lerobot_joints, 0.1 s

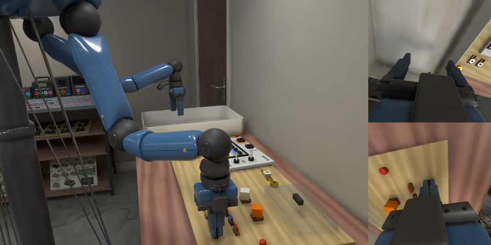R joints 80 19 84 0 -103 41, 160 -680 35, 0 0 -100, -86 51 0, 6. L joints -20 39 69 0 -108 0, 616 20 134, 0 0 -100, -34 -94 0, 94. Torso joints 738. Base. Camera -293 -1116 497, 62 74 -28, 76 -65 -4
{"right_j1.pos": 80.2, "right_j2.pos": 19.0, "right_j3.pos": 84.4, "right_j4.pos": 0.1, "right_j5.pos": -103.4, "right_j6.pos": 40.6, "right_grip.pos": 6, "left_j1.pos": -20.1, "left_j2.pos": 39.0, "left_j3.pos": 69.2, "left_j4.pos": -0.2, "left_j5.pos": -108.2, "left_j6.pos": 0.3, "left_grip.pos": 100, "t1.pos": 738.2, "forward.pos": 0.0, "left.pos": 0.0, "turn_left.pos": 0.0}

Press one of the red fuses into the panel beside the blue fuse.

{"right_j1.pos": 80.2, "right_j2.pos": 19.0, "right_j3.pos": 84.4, "right_j4.pos": 0.1, "right_j5.pos": -103.3, "right_j6.pos": 40.6, "right_grip.pos": 0, "left_j1.pos": -20.1, "left_j2.pos": 39.0, "left_j3.pos": 69.2, "left_j4.pos": -0.2, "left_j5.pos": -108.2, "left_j6.pos": 0.3, "left_grip.pos": 100, "t1.pos": 738.2, "forward.pos": 0.0, "left.pos": 0.0, "turn_left.pos": 0.0}
